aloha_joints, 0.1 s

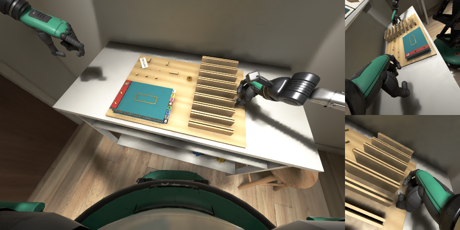R joints 74 84 -87 129 -140 49 -99, 459 -261 30, 6 24 -97, 98 -22 1, 15, tips 17 26 107, 17 68 107, 7 44 75, -10 40 66, -21 39 60. L joints 79 60 -55 69 111 -97 -78, 522 367 164, 0 0 -100, -3 100 0, 25, tips 16 -19 107, 16 -74 108, 7 -43 74, -10 -40 66, -21 -39 59. Torso joints 233. Base. Head 1 52. Camera 131 2 446, 49 1 -87, 2 -100 0
[1.376, 1.055, -0.961, 1.199, 1.943, -1.700, -1.353, 0.26, 0.016, -0.019, 0.107, 0.016, -0.074, 0.108, 0.007, -0.043, 0.074, -0.010, -0.040, 0.066, -0.021, -0.039, 0.059, 1.286, 1.463, -1.524, 2.245, -2.450, 0.850, -1.721, 0.16, 0.017, 0.026, 0.107, 0.017, 0.068, 0.107, 0.007, 0.044, 0.075, -0.010, 0.040, 0.066, -0.021, 0.039, 0.060, 0.233, 0.000, 0.000, 0.000, 0.024, 0.915]

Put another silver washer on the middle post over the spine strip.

[1.376, 1.055, -0.961, 1.199, 1.943, -1.700, -1.353, 0.26, 0.017, -0.018, 0.108, 0.017, -0.074, 0.107, 0.007, -0.043, 0.074, -0.010, -0.040, 0.066, -0.021, -0.040, 0.059, 1.268, 1.458, -1.533, 2.236, -2.479, 0.834, -1.704, 0.17, 0.017, 0.025, 0.106, 0.017, 0.068, 0.108, 0.007, 0.044, 0.074, -0.011, 0.040, 0.066, -0.021, 0.039, 0.059, 0.233, 0.000, 0.000, 0.000, 0.025, 0.914]
